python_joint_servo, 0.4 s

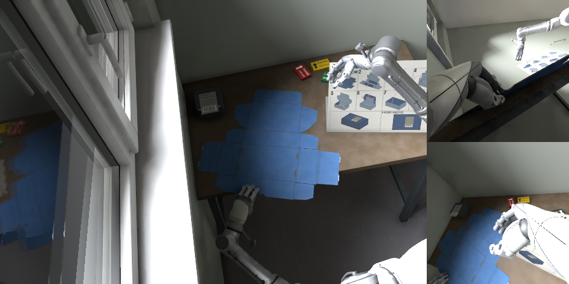R joints 67 25 -18 77 56 -89 76, 806 -72 1092, -11 75 -66, 90 -20 -38, 35, tips 14 25 134, 25 76 135, 6 76 135, -11 77 131. L joints 14 18 29 78 115 -72 -87, 653 332 804, 65 -69 -32, -22 24 -95, 2, tips 17 -41 135, 25 -59 136, 7 -60 136, -11 -59 132. Torso joints 666. Base. Camera -125 539 2373, 56 -7 -82, -34 -93 -15
right.servo_j([1.175, 0.440, -0.313, 1.350, 0.982, -1.554, 1.335])
right.gripper.move(0.035)
right.move_thumb(0.014, 0.025, 0.134)
right.move_index(0.025, 0.076, 0.135)
right.move_middle(0.006, 0.076, 0.135)
right.move_ring(-0.011, 0.077, 0.131)
left.servo_j([0.250, 0.308, 0.510, 1.358, 2.011, -1.263, -1.516])
left.gripper.move(0.002)
left.move_thumb(0.017, -0.041, 0.135)
left.move_index(0.025, -0.059, 0.136)
left.move_middle(0.007, -0.060, 0.136)
left.move_ring(-0.011, -0.059, 0.132)
torso.move(0.666)
base.move(0.000, 0.000, 0.000)

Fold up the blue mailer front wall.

right.servo_j([1.174, 0.440, -0.313, 1.353, 0.982, -1.556, 1.336])
right.move_thumb(0.015, 0.025, 0.134)
right.move_middle(0.006, 0.076, 0.136)
right.move_ring(-0.011, 0.076, 0.131)
left.servo_j([0.143, 0.265, 0.489, 1.558, 1.948, -1.141, -1.428])
left.gripper.move(0.000)
left.move_thumb(0.020, -0.066, 0.124)
left.move_index(0.022, -0.043, 0.129)
left.move_middle(0.006, -0.050, 0.132)
left.move_ring(-0.011, -0.053, 0.130)
